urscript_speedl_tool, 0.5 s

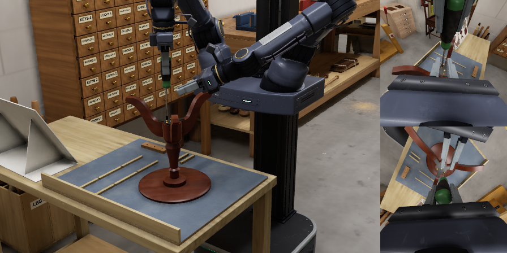R -90 422 1550, -1 100 -1, 11 0 -99, 31. L -41 489 1539, -89 42 17, 18 -2 98, 16. Base. Camera 848, -1 37 93, 100 3 0

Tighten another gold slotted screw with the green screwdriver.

speedl(in_tool([-0.003, 0.003, 0.002, 0.01, 0.03, 0.00]), a=5) # right
rq_move(251) # right
speedl(in_tool([0.000, 0.000, 0.000, 0.00, 0.00, 0.00]), a=5) # left
rq_move(218) # left
set_base([0.000, 0.000, 0.000])
